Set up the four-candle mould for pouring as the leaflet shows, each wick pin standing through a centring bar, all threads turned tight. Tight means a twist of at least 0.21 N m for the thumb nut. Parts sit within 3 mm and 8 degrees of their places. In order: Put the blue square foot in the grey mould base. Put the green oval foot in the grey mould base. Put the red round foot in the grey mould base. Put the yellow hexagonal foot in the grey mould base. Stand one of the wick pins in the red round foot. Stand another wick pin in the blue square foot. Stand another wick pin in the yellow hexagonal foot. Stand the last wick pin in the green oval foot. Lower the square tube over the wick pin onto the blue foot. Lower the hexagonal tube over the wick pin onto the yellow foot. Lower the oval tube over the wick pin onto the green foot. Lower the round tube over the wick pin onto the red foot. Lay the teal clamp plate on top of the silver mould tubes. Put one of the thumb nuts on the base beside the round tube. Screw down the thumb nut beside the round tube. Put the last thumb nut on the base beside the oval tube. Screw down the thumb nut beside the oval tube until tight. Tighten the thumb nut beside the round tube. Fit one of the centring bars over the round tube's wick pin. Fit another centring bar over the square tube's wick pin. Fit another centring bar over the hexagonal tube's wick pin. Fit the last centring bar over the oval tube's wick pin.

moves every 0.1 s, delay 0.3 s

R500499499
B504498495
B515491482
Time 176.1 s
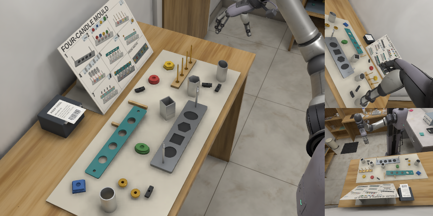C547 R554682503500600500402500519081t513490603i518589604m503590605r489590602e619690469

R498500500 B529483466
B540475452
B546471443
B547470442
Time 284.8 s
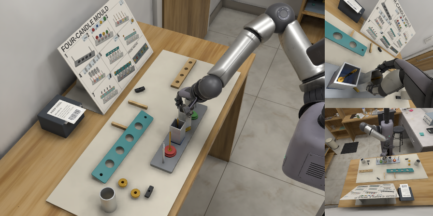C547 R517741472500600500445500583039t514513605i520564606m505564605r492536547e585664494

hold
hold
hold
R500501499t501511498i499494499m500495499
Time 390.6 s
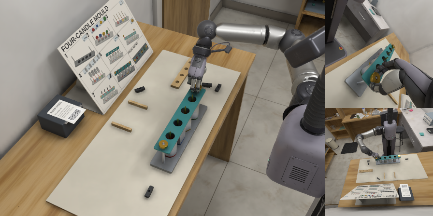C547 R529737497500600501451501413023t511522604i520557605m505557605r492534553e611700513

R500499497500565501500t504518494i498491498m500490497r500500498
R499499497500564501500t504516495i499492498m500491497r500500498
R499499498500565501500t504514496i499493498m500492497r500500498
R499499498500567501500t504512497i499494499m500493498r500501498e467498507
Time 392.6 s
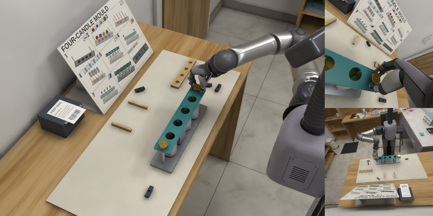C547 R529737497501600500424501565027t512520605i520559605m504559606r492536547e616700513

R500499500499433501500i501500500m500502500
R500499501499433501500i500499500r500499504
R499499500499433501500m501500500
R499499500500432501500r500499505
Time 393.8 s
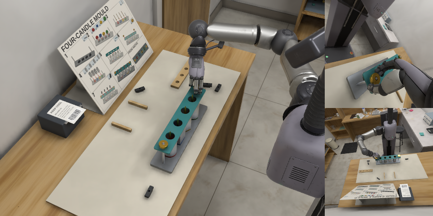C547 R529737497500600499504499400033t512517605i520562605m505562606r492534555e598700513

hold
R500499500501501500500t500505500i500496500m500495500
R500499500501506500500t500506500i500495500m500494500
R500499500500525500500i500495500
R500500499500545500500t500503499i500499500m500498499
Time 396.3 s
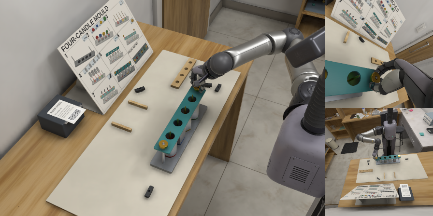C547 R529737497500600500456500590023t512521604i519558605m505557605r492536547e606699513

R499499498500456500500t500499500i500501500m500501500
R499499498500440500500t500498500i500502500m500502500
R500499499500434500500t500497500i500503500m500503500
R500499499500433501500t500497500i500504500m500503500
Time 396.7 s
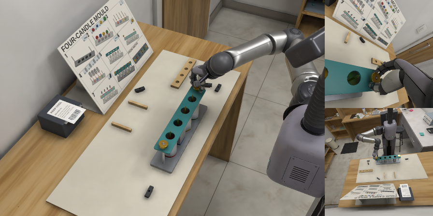C547 R529737497500600500450500587024t512521605i519558605m505557606r492536547e608699513

R500499500500433501500i500502500
R500499500500433501500t500498500r500499502
R500499501500433501500r500499504
R499499500500433501500r500498505
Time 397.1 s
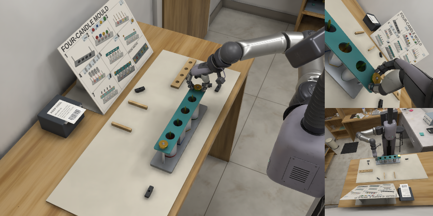C547 R529737497501600500402501521031t512518605i519562605m505561606r492536547e625700511

R499498500499433501500r500499505
R499499499499432501500r500500504e456501507
R499499499499432501500r500500503
R500499499499432501500
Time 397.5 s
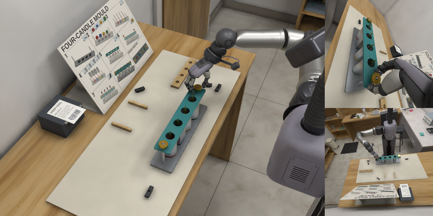C547 R530737497501600501411501454033t512516605i519562605m505562606r492534551e622700512

R500499499500436500500e446502499
R500499499500454500500
hold
hold
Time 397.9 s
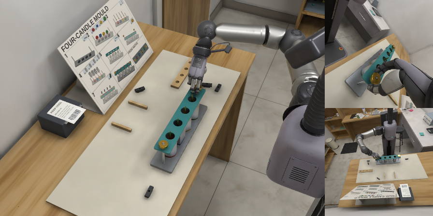C547 R529737497500600500471500404033t512516605i519562605m505562606r492534555e606700513

R501499499
hold
Rt500505500i501496500m501495500
Rt500506500i501495500m501494500
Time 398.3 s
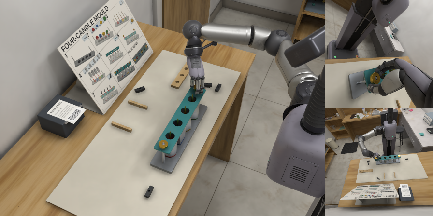C547 R529737497500600499511499401033t512516605i519562605m505562606r492534555e596701513

R500499498500505500500t500506500i500495500
R500499498501524500500t501508498i499496499m500496498
R500500498501545500500t502517495i499493498m499492496r500500498
R501500498500561500500t502520493i499492497m499491496
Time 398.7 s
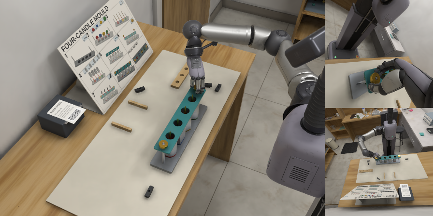C547 R529737497500600500511500401027t512519605i520559606m505558606r492534555e596701513

R501499498500567501500t502518495i499493498m500493497r500500497
R500499498499568501500i499492498m500492498
R500499498500568501500t504518495i499491498m500491497r500500498
R500499498499567501500i499492498r500500498
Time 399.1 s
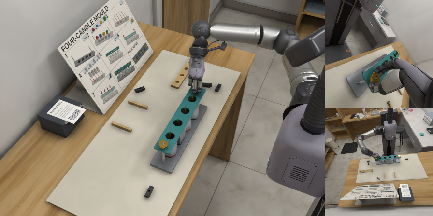C547 R529737497500600501469501405023t512521604i520557605m505556605r492534554e606700513

R500499498500565501500
R500499498500564501500t504516496i499493499m500492498r500500498
R499499498500564500500t504515496m500493498r500500498
R499499498500565500500t504514496
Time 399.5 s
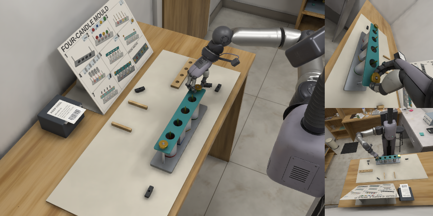C547 R529737497501600501410501456023t511522604i520557605m505557605r492534551e622700511

R499499498500567501500t504513497i499493498m499493498r500501498e467499508
R499499498501568501500t504511497i499494498m499494498
R499499498501565501500t504510498i499495499
R499499499502546500500r499501499
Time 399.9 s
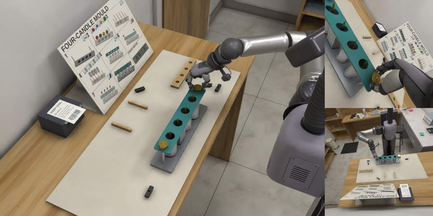C547 R529737497501600499405501530023t511522604i520557606m506557605r492534549e624700511

R499499499502525500500t504511498i499494499
Rr500501500
Rr500501500
Rt503511497
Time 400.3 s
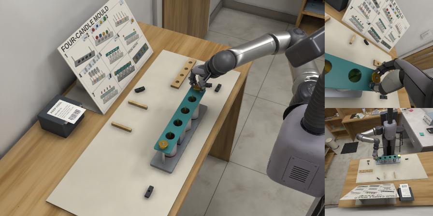C547 R529737497499600499449500586024t512521604i520558605m505557605r492535547e608699513

R499499498500496499500t502508498i500496499m500496499
R499499498500478499500t501503500i500499500m500499500
R499499498500456499500t500499500i500501500m500501500r500499500
R500499499500440500500t500498500i500502500m500502500
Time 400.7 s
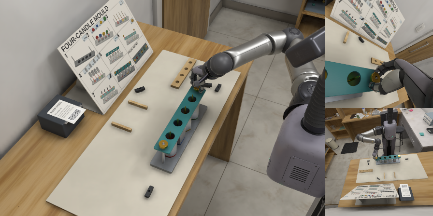C547 R529737497499600500456500590024t512521605i520557606m505557605r491536547e606699513

R500499499500434500500t500497500i500504500m500503500
R501499499500433501500t500496500i500504500m500503500
R500499500500433501500
R500499500499433501500r500499503
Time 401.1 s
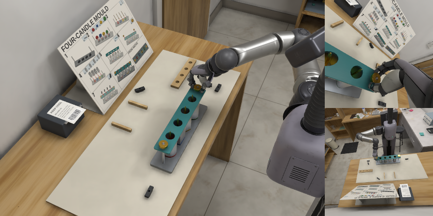C547 R529737497501600500424501565027t513520605i520559606m504559606r491536547e616699513

R499499501499433501500r500499504
R499499500499433501500r500499506
R499499500500433501500m501500500r500499505e466501507
R500499499500432501500t500501500r500500504
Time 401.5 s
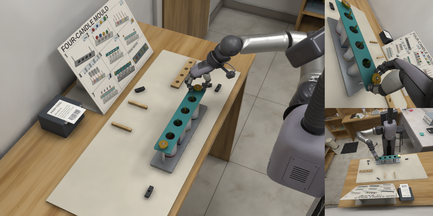C547 R530737497501600500400501492033t512516605i520562606m504562606r491535548e625700511

R500499498499432501500
R499499498499432501500e445500502
R499499498499436500500
R500499499500454500500
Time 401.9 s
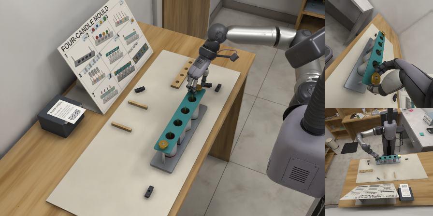C547 R530737497501600501436501423034t512516605i520562606m505562606r491534554e615700513

hold
hold
hold
R500500499
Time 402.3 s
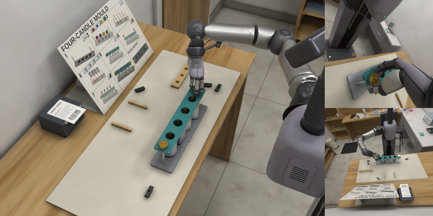C547 R529737497500600499504499400033t513517605i520563606m505562606r491534555e598700513

hold
hold
hold
hold
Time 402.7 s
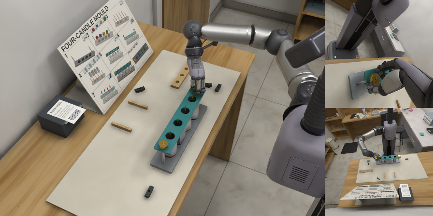C547 R530737497500600500511500401033t513517605i520563606m505562606r491534555e597700513

hold
R499500499500501500500t500506500i500494500m500494500
R500500499500505500500
R500500499500524500500t500503500i500496500m500497500
R500499499500546500500t501507498i499498499m500498498
R501499499500562500500t502513496i499495498m500495497r500500498
R501499498500569500500t503516496i499494498m499493497
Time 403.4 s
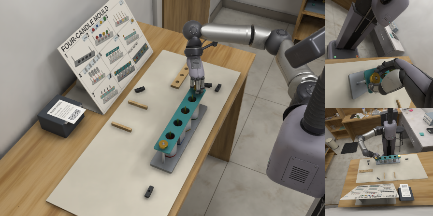C547 R529737497500600500509500400026t513520605i520558606m505558606r491534555e597700513

R501499497500570500500t503517495i499492498m499492497r500500498
R500499497500570501500t503519494i499490498m499491497r500500498
R500498497500568501500m500491497r500500498
R499498497500567501500t504520494i499489498m500490497r500500498
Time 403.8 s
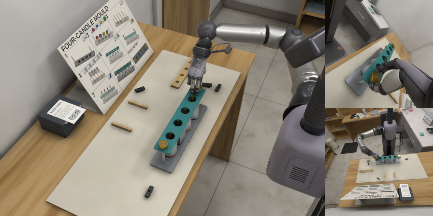C547 R529738498501600501450501413023t512522604i520558605m505557605r491534553e611700513

R499499497500566501500i499490497r500500498
R499499497500566502500t505518495i499491497m500491497r500500498
R499499497500567502500t505516496i499493498m500493498r500501498e480498505
R499499497501568501500t506513496i499494498m500494498r500501498
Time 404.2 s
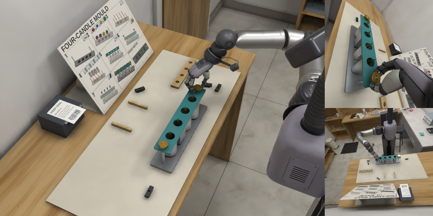C547 R529738497502600501403502477022t510522604i520557605m505557605r491534551e624700511

R498499498501570501500t506512497r500501498e448496508
R498498498501567501500t505511497i499494498m500494498
R498498498501548501500t504513497r500501499
Rt504515496i499493498m500493497
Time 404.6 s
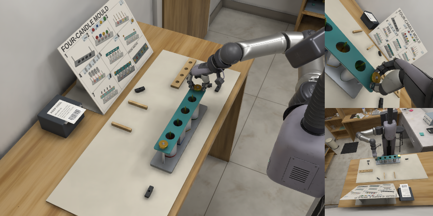C547 R530738497501600499415501553023t511522604i520557605m505557605r491535549e620700512

Rt505517495i499492498
Rm500492497
Rt505517495
R498498498501496500500t504513497i499494499m500494498
